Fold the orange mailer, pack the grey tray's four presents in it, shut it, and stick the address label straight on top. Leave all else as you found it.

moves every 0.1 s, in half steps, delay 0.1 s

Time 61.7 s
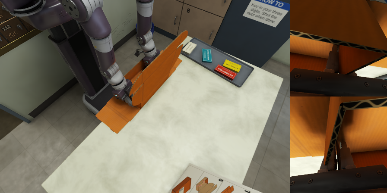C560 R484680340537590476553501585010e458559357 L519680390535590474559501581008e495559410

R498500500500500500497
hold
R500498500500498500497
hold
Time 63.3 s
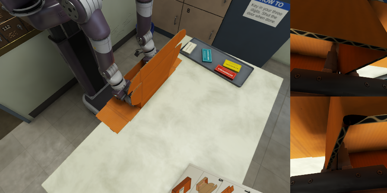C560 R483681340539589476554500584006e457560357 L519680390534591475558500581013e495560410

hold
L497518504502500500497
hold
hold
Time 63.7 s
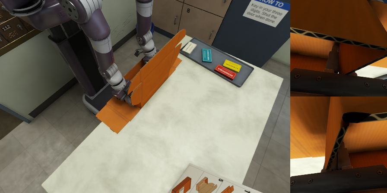C560 R483681340539589476554500584006e457560357 L519680390534591475558500581009e495560410

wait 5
R504506497501498504514
R509502495
R509496495
R505482495500502502500
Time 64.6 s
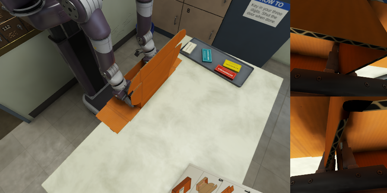C560 R484681339538590476553500585020e457560357 L519680390534591475558500581008e495559410

R498444500500512500500
R492410503500520500500
R490394503500516500500
R488398502500506500493
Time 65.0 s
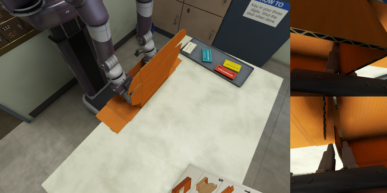C560 R483664340535589473561500579020e457543359 L519680390534591475558500581008e495559410

R469424492506500497500
R443452481513500492494
R421476470517500488500
R410494464520500485495
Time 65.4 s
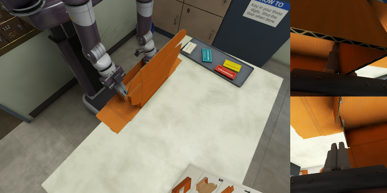C560 R472652336540589479561491579005e447531351 L519680390534591475559500581008e495559410

R408510462522500485500
R414522461522500483500
R418534459522500483500
R421544454522500483500
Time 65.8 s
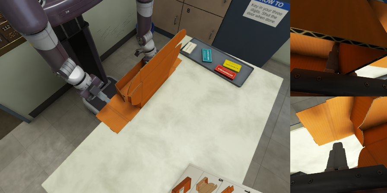C560 R454656328551586493559471576000e426538329 L519680390534591475559500581008e495559410

R423548452522500483500
R425548454522500483500
R425546454522500485500
R430542457520500487500
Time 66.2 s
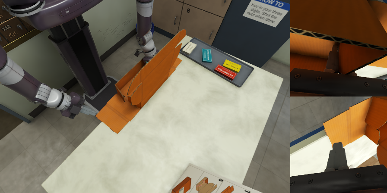C560 R437667318562578507554451569000e401552316 L519680390534591475559500581008e495559410

R454528476511500492500
R483510494
hold
hold
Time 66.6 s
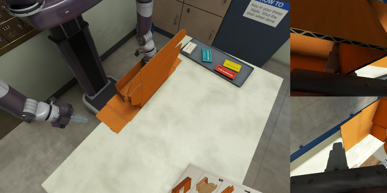C560 R431671314565575511552446566000e393558314 L519680390534591475559500581008e495559410

hold
hold
R502498502
hold
R502498502
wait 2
R532498528496498503500
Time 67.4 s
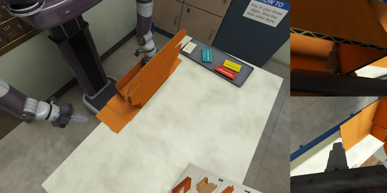C560 R431670315565576511552446567000e394557314 L519680390534591475559500581008e495559410

R562496554493498505500
R574496567489498510500
R572496567489500510500
R571498565489500510500
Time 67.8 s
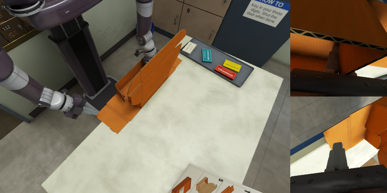C560 R445670327560580506554454570000e411554319 L519680390534591475559500581008e495559410

R571502563487498510500
R574510559485498510500
R572516555485500510500
R561514546489502508500
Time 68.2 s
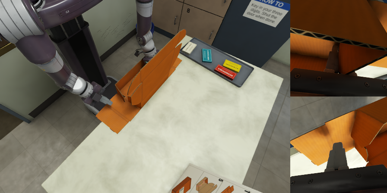C560 R461672339554584499556465575000e435554333 L519680390534591475559500581008e495559410

R543508537492500503500
R528502530
R520500526500500500500
R517498522
